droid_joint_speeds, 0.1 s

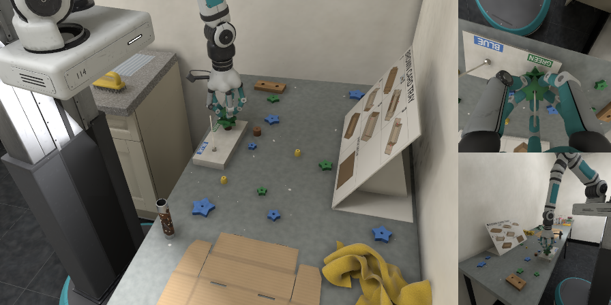R joints -54 49 121 0 10 -6, 293 327 894, 0 -1 -100, 49 87 -1, 32, tips 0 -24 145, 23 -7 145, 14 19 146, -14 19 146, -22 -8 146. Torso joints 867. Base. Camera 818 -552 1568, -40 66 -64, 88 46 -7

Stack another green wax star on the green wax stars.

[0.00, 0.10, -0.06, 0.00, -0.04, 0.00, 0.89, 0.000, -0.011, 0.006, 0.026, -0.015, 0.011, 0.014, 0.022, 0.012, -0.006, 0.020, 0.011, -0.023, -0.005, 0.012, 0.001, 0.000, 0.000, 0.00]
